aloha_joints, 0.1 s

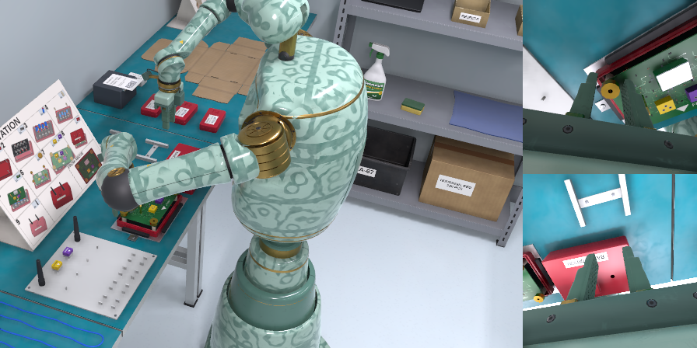R joints 109 49 -128 115 -114 73 -129, 413 -250 130, 0 -1 -100, -13 -99 1, 32. L joints 77 25 -100 93 97 -87 -132, 441 92 48, 0 0 -100, -77 -63 0, 32. Torso joints 369. Base. Camera -62 1337 1226, 8 -79 -61, -98 -18 10
[1.349, 0.431, -1.751, 1.631, 1.699, -1.527, -2.310, 0.29, 1.901, 0.854, -2.229, 2.005, -1.994, 1.267, -2.243, 0.29, 0.369, 0.000, 0.000, 0.000]

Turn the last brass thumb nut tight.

[1.367, 0.435, -1.774, 1.633, 1.703, -1.504, -1.883, 0.29, 1.903, 0.854, -2.229, 2.006, -1.994, 1.268, -2.243, 0.29, 0.368, 0.000, 0.000, 0.000]
